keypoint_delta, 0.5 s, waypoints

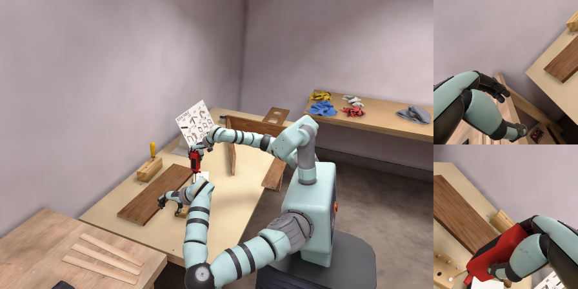R -78 827 1367, -8 100 3, -92 -9 39, 38, tips 13 16 105, 17 68 106, 3 65 106. L -149 775 906, -24 97 10, 89 26 -38, 48, tips 13 -9 104, 18 -70 105, 3 -70 106. Base. Camera 1787, 2 47 88, 100 -4 0

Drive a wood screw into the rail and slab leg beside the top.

R500513499487498505514500494t501525493i501497500m500486496 L500500500t501500500i500500500m500500500 B500500500
